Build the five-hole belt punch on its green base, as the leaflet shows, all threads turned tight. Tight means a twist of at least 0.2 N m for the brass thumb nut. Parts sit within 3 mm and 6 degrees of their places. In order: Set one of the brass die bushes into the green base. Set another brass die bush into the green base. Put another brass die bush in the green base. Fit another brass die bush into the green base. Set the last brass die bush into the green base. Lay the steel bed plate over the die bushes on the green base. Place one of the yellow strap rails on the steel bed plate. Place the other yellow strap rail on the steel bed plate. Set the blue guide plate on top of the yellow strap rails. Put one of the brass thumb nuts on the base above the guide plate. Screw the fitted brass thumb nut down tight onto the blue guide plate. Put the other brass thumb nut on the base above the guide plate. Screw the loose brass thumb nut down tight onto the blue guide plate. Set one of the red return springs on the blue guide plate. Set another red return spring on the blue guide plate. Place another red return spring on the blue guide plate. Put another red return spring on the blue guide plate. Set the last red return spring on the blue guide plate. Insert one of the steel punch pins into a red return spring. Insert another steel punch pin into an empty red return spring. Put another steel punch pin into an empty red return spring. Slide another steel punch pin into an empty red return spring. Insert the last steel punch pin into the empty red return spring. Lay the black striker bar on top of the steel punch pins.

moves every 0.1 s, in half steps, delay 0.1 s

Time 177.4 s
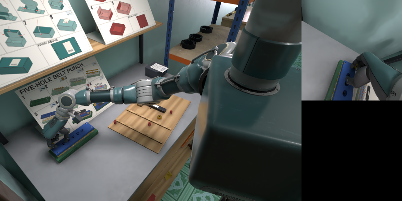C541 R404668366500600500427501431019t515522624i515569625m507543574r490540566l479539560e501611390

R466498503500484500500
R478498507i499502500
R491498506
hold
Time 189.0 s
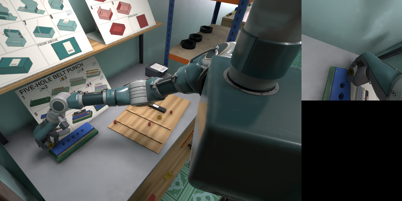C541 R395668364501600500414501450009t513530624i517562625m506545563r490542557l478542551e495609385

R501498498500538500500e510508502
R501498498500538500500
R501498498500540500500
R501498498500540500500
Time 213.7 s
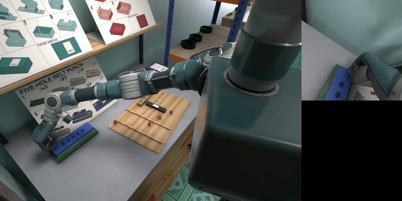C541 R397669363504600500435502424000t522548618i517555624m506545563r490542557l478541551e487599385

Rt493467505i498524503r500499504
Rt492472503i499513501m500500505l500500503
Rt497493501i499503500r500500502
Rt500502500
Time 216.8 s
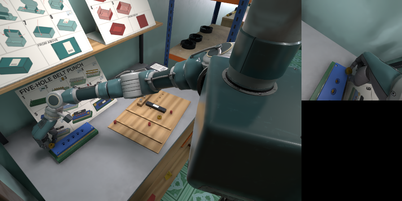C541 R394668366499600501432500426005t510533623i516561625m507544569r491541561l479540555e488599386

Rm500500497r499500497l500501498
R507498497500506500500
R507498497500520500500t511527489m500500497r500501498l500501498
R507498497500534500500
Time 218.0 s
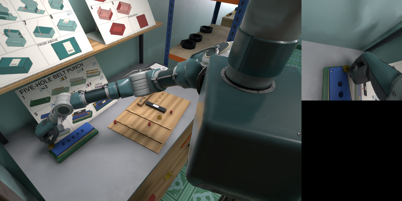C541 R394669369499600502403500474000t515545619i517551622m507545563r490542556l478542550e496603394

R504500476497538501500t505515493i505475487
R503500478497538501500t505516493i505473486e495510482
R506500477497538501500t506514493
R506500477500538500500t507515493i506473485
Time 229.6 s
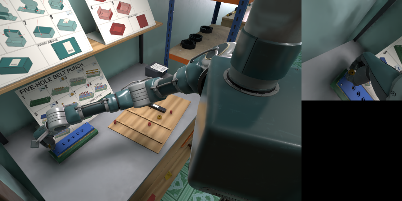C541 R394668363500600499404500530008t517530624i516562625m507544574r490541566l478539559e496609386

Rt488500500i510499500
Rt484505500i514494500
Rt486508500i513492500
Rt494509500i506493500
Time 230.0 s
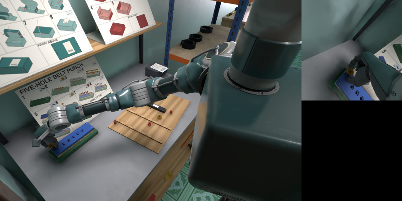C541 R395668364500600500405500530015t505525625i525566626m507544574r490541566l478539559e496609386

Rt502509500i499493499
Rt507509499i495492498
Rt508506500i495494499
hold
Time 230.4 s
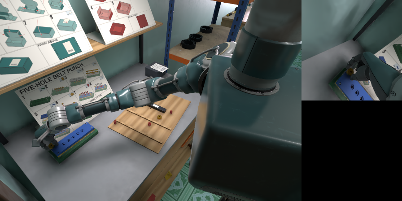C541 R395668364501600500405501530002t500533625i529556625m507544574r490541566l478539559e496609386

Rt507504500i497498499
Rt508504499i496498498
Rt509503499i495499498
Rt511503499i495499498
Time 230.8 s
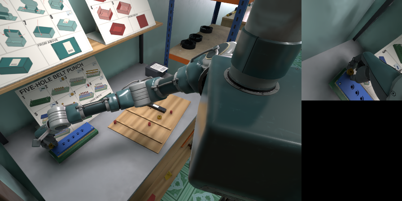C541 R395669364500600500405500530003t501532624i526557625m507544574r490541566l478539559e496609386

Rt513503500i495499499
Rt511505499i495498499
Rt508506499
Rt505506498i497497499
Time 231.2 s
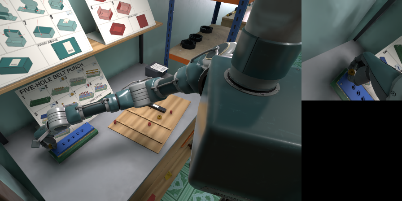C541 R395669363500600499404501530008t509529625i521559625m507544574r490541566l478539559e496609386

Rt502502499i499501500
Rt498495500i499507501
Rt498493501i500509501
Ri499506500
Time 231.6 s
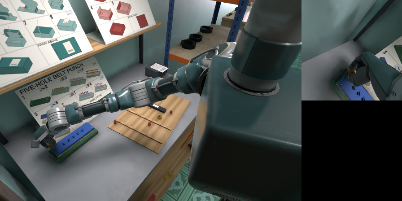C541 R395668364500600500405500530012t514527625i518564625m507544574r490541566l478539559e496609386

Rt500497500i499503500
Rt502499500i498501500
hold
Rt499500500i501500500
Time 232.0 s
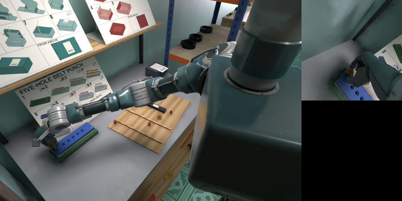C541 R395668364500600500405500530018t513523625i517568625m507544574r490541566l478539559e496609386

Rt500501499i499501500m500499500
Rt501501499r500499500l501500501
Rt502504499i498501500
Rt501506500i499496500
Rt500505500
Rt500499500i500496500
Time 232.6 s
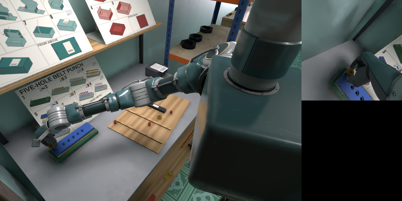C541 R395668364500600500405500530014t515527624i515567625m507544574r490540566l479539560e496609386

Ri500495500
hold
Rt500502500i500499500
Rt501514497i502489496m500500498r500500498l500500498
Rt502519495i503484494m500500497r500500497
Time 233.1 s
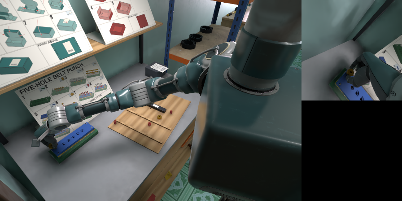C541 R395668364500600500405500530013t515525624i515563626m507544574r490540566l479539560e496609386

Rt501515496i502487496m500500497r500500497l501500497
Rt501516496i502486496m500500497r500500497
Ri502485495m500500497r500500497l501501498
Rt502517495m500500497r500500497l500500498
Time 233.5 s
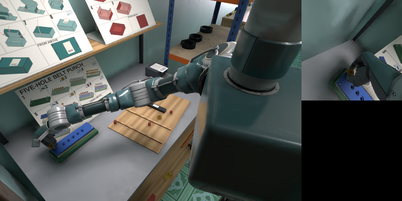C541 R395668364500600500405500530010t515528624i516562625m507544571r490540562l479539557e496609386

Ri503483494m500500497r500500497l500500498
Rt502518494m500500497l500500498
Rt502519494m500500497r500501497l500501498
Ri502482493m500500497l500501498
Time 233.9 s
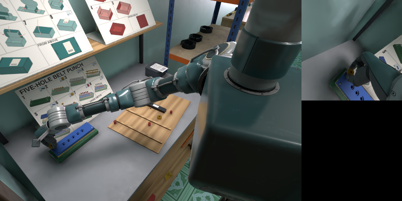C541 R395668364500600500405500530010t515529624i516562625m507544566r490540559l479540554e496609386

Rt501520494i502481493l500501498
Rm500501498r500501499
Rl500501499
Rt501515496i502486496r500501499
Rt501514496i502487496r499501499
Rr499501499
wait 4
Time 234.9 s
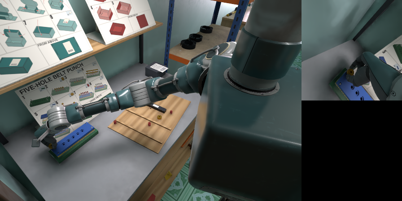C541 R395668364500600500405500530010t515528624i515562625m507545563r490542556l478542551e496609386

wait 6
R501498498500504500500
R501498498500506500500
R501498498500508500500
R501498498500508500500
R501498498500508500500
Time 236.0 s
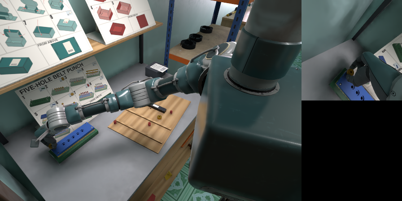C541 R395668364500600500406501534010t515528624i515562625m507545563r490542556l478542551e496609385

R501498498500508500500
R503500500501508498500
R503500500501508498500
R503498500500508500500t502515496i502486495r500501500
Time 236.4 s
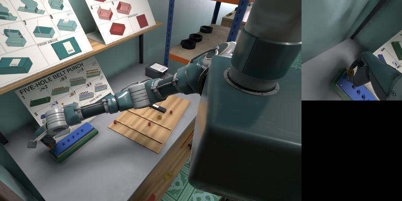C541 R395668364501600500408501539010t514528624i515562625m507545563r490542556l478542551e495610384

R503498500502508501500t503518495i503483494
R503500500502508501500t503522493i503480492
R503500500500508500500t504525491i504477490
R503498500500508500500t504528490i505474489
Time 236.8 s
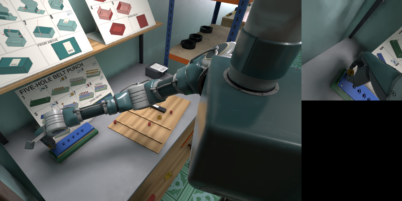C541 R395668364500600500410500543010t514529624i516562625m507545563r490543556l478542551e495610383

R504498501501510498500t504530488i505472487
R504498501501510498500
R504498501500508500500
R504498501500508500500i504471486
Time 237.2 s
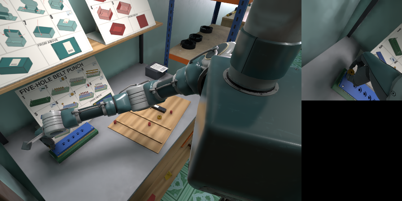C541 R395668364501600500413501550007t516531624i517561625m507545563r490543556l478542551e494610381

R503498500500508500500
R503498500501508498500
R504498501501508498500
R504498501500508500500
